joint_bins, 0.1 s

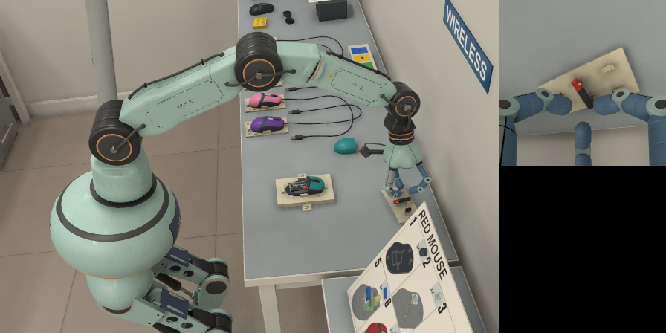R joints 2 52 59 -14 57 -32, 636 -76 42, 3 -22 -98, 79 60 -11, 26, tips 0 -21 132, 18 11 133, -18 11 132. Torso joints 228. Camera 288 -1112 1083, -2 76 -65, 99 -7 -11

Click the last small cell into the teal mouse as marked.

129 131 127 128 126 128 47 128 128 128 128 128 128 128 128 128 128
